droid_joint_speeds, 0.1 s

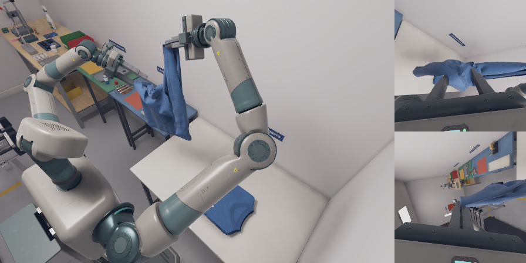R joints 114 21 -61 78 -55 66 94, 575 101 912, 5 90 -43, -33 -39 -86, 3. L joints 100 76 -63 121 -65 64 -102, 532 275 688, 49 -67 -56, 20 -54 82, 66. Torso joints 909. Base. Camera 69 -485 1276, 50 45 -74, 66 -75 0

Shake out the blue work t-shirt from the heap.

[0.00, 0.00, 0.00, 0.00, 0.00, 0.00, 0.00, 1.00, -0.09, 0.32, 0.05, -0.07, 0.32, 0.01, 0.11, 0.47, 0.000, 0.000, 0.000, 0.00]
